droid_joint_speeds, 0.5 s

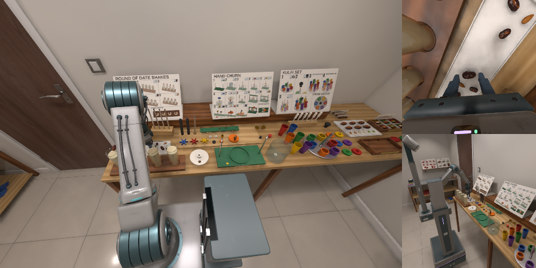R joints 83 45 11 98 -14 38 -96, 201 -513 36, -1 1 -100, 53 -85 -1, 44. Torso joints 524. Base. Head -95 47. Camera -83 70 735, -6 -69 -73, -100 8 0

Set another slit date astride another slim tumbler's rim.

[-0.01, 0.05, -0.01, 0.00, -0.01, -0.05, 0.01, 0.60, 0.000, 0.000, 0.000, 0.000, 0.00, 0.00]
